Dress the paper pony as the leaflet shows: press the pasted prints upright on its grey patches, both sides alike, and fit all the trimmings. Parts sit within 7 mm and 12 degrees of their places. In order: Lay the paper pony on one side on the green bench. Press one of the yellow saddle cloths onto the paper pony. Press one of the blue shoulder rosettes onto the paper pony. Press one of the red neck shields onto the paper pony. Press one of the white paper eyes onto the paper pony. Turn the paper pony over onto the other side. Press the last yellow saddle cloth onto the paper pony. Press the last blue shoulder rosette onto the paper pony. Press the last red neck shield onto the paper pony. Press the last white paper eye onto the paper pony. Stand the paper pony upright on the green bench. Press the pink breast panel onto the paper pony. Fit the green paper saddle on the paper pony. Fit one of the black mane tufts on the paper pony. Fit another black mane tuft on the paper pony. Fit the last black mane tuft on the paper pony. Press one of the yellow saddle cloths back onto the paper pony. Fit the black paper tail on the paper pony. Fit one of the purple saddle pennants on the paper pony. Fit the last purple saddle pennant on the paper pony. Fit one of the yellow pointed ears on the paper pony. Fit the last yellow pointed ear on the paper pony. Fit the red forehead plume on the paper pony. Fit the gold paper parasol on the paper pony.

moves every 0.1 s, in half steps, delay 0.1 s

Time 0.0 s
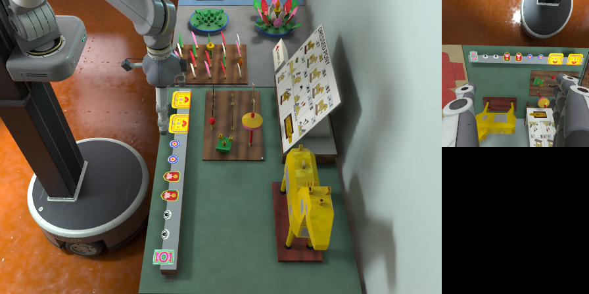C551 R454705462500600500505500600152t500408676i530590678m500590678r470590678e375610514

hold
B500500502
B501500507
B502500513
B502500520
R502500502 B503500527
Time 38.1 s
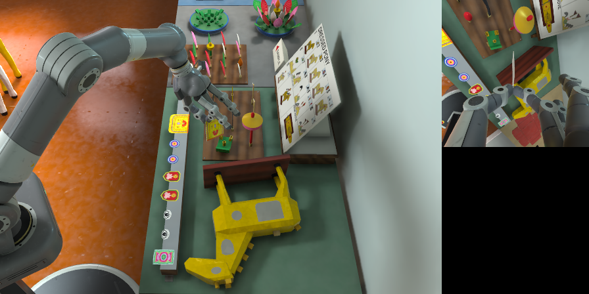C551 R482741479536591480579458455000t500485677i530594676m500503675r470595677e417632416

R556528420503534488500
R556532418503534486500
R556534418501534482500e519512489
R556538418501532480500
R554544420501530478500
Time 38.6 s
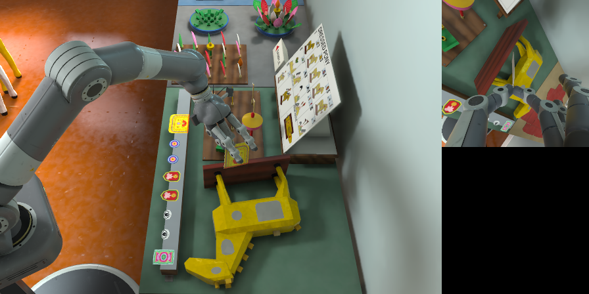C551 R497750457539587469554451431000t500485677i530594676m500503675r470594677e421634412

R554544420499528476500
R554546420499526474500
R552548420499526474500
R545544426499522474500e522532509
R541538436497518476500e522532509
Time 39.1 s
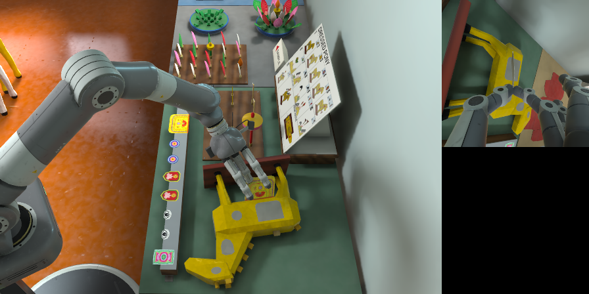C551 R513762434548577458521443421000t500485677i530594676m500503675r470594677e427640414

R532532449497514480500
R524524465499510484500
R513516479499506488500
R504506490
hold
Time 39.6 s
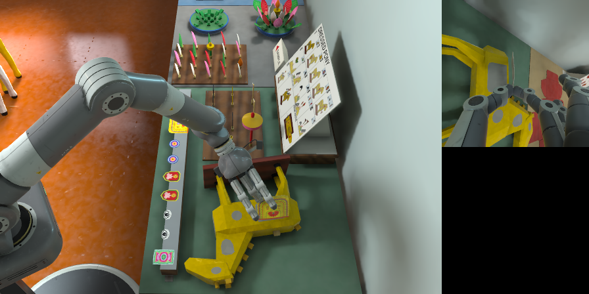C551 R520769424554569451504440420000t500485677i530594676m500503675r470594677e431647416

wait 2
Rt500515494m500482491
R500502500t500514494m500484492
R498518496t500513495m500486494
R496534492502498500500t500511495m500488494
R496534496504498500500t500511496m500489495
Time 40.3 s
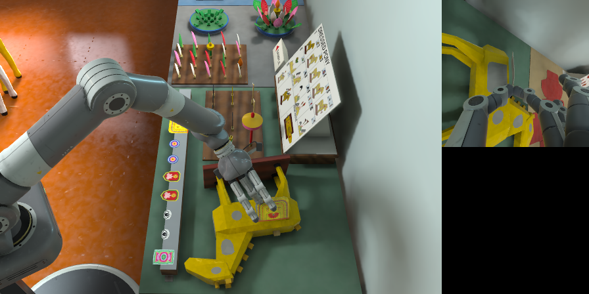C551 R519771423554568451504440420000t500485677i530594676m500503675r470594677e431648417

R498524502506500500500t500510496m500490495
R498518508514500503500m500490496
R497516512522500505500t500509496m500491496
R500514510528500505500
R497516512532500503500
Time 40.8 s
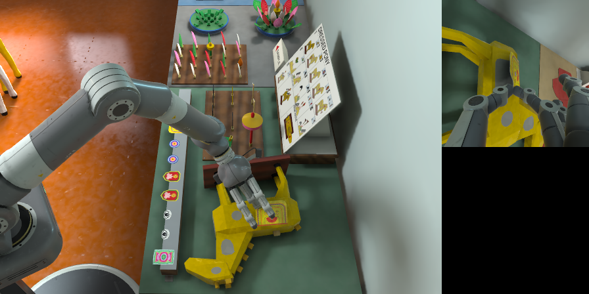C551 R519778425553575461506451413000t500485677i530594676m500504675r470594677e434650414

R498516508534500504500
R500512502534498506500
R502506496536498506500
R500508492536500506500e514486421
R496508492530500507500t500509497e525502401
